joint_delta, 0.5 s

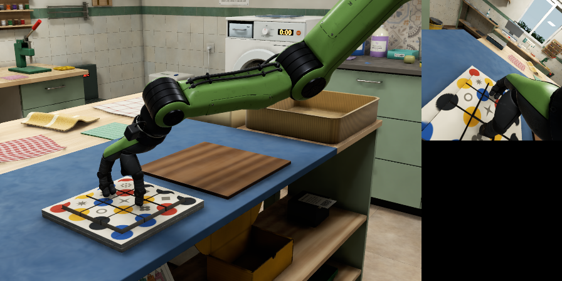R joints 14 36 70 -74 71, 477 -541 39, 0 0 -100, 22 -97 0, 67, tips 15 6 124, 24 87 126, 7 87 126, -10 41 62. Torso joints 866. Base. Camera 898 226 411, -61 -73 -29, -77 64 0

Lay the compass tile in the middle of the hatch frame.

R502512544446490499t500500500i500500500m500501500r500499503 B500500500
